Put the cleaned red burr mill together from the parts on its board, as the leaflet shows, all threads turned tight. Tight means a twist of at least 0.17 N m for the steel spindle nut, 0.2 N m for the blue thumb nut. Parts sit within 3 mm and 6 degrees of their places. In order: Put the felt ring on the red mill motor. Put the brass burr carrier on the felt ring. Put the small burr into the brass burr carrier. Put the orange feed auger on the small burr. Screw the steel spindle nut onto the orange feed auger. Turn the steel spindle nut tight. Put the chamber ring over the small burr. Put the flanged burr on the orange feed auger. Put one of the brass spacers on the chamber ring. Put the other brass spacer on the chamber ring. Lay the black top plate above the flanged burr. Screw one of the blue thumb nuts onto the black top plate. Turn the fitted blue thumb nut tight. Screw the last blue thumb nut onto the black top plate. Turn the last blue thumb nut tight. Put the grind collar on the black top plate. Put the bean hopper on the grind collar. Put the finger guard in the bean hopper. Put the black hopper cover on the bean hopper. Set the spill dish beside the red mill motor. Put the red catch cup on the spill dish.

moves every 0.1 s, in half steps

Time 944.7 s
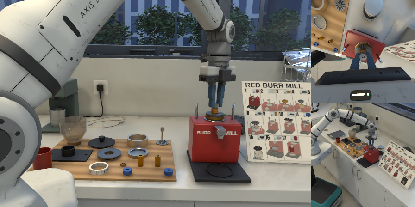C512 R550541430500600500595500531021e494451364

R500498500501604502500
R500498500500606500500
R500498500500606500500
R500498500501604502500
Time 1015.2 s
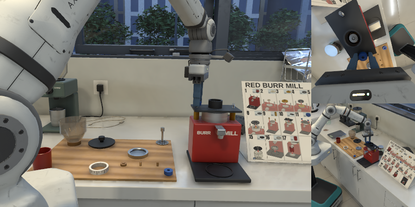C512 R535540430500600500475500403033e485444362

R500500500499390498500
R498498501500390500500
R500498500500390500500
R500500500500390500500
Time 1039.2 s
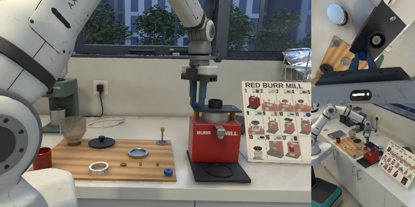C512 R535541431500600500555500417024e485445362

R502500499501604502500
R502500499501604502500
R502500499501604502500
R502500499501606502500
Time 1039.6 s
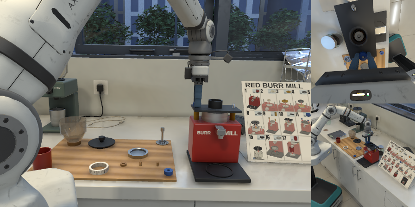C512 R535541431500600500481500402024e486445362

R502500499500606500500
R502500499500606500500
R499500498500608500500
R500500500502602499500
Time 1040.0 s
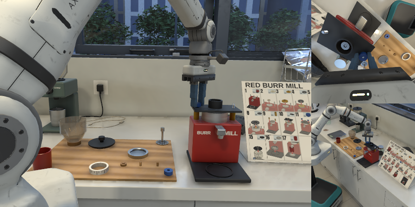C512 R535541430500600500417500444027e486445362

R500500500500564500500
R500498500500524500500
R500498500500506500500
hold
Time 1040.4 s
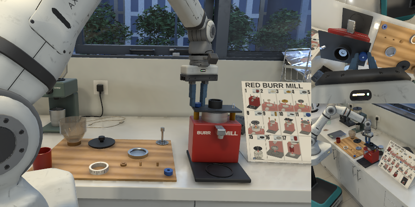C512 R535541430500600500405500469026e486445362

R500498500500506500500
R500498500500538500500
R500498500500572500500
R500500500502586499500
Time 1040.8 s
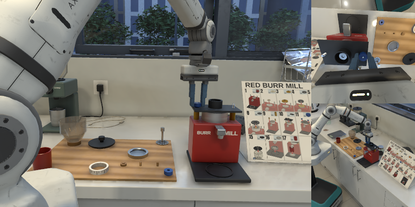C512 R535541430500600500400500496025e486445362

R500500500502584499500
R500500500500556500500
hold
R500500500500506500500
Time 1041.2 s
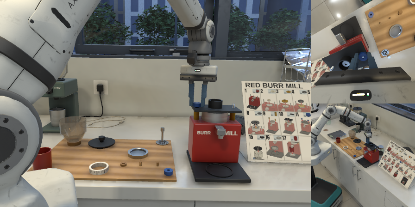C512 R535541430500600500406500535026e485445362

hold
R502500499500502500510
R502500499500500500509
hold
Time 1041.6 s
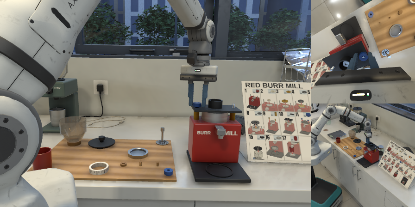C512 R535541430500600500406500535036e486445362

hold
R498498501500494500500
R498498501500456500500
R500500500500416500500
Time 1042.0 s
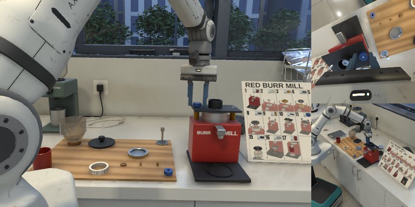C512 R535540430500600500402500522035e485445362

R500500500500398500500
R500500500500394500500
R500500500499394498500
R500500500499394498500
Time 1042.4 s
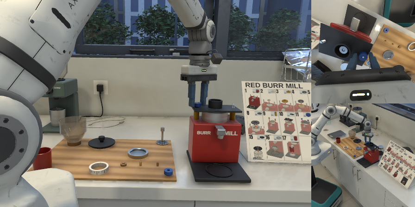C512 R535541430500600500415500447035e486445362

R500500500500394500500
R500498500500394500500
R499498498500394500500
R499500498500394500500
